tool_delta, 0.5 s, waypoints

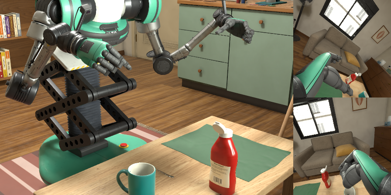R -54 262 1041, 78 61 13, 34 -25 -91, 0, tips 21 44 80, 17 48 125, 6 44 74, -10 40 67, -22 39 60. L 332 244 1511, -44 24 -87, -89 3 46, 96, tips 15 12 123, 21 -106 124, 4 -106 125, -13 -107 122, -28 -104 102. Camera 642, 0 32 95, 100 0 0

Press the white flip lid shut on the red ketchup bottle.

R522563651506452452500t500500500i500500500m500500500r500500500l500500500 L500500500
